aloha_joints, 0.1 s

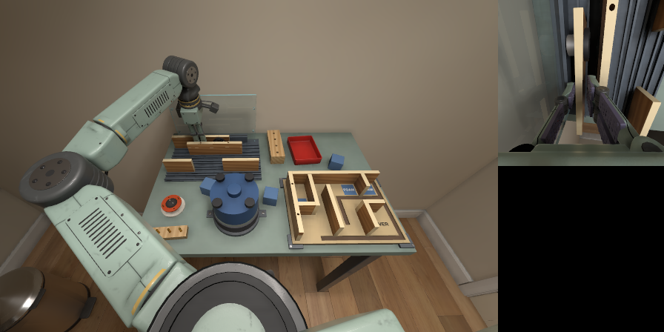R joints -46 94 82 86 90 92 63, 823 23 72, 12 -3 -99, -97 22 -12, 20. Torso joints 615. Base. Head -14 49. Camera 232 -19 542, 64 -16 -75, -24 -97 0
[-0.806, 1.634, 1.428, 1.502, 1.570, 1.605, 1.095, 0.17, 0.615, 0.000, 0.000, 0.000, -0.240, 0.850]

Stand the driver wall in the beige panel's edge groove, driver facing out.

[-0.807, 1.622, 1.441, 1.504, 1.583, 1.591, 1.096, 0.17, 0.615, 0.000, 0.000, 0.000, -0.239, 0.850]
